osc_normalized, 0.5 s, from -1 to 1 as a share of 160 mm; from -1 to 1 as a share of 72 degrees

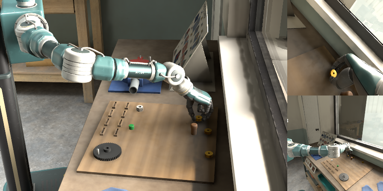R 623 -435 34, 1 0 -100, 100 -3 1, 17, tips 15 29 124, 24 61 125, 6 61 126, -9 41 57, -21 41 52. Base. Camera 152 -1812 906, 17 86 -47, 98 -21 -3

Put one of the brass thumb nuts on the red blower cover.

[-0.118, 0.493, 0.203, 0.000, 0.000, 0.279, 0.95, -0.001, 0.008, -0.001, -0.001, -0.009, -0.005, 0.000, 0.000, 0.000, -0.004, 0.015, -0.008, -0.002, 0.007, -0.006, 0.000, 0.000, 0.000]
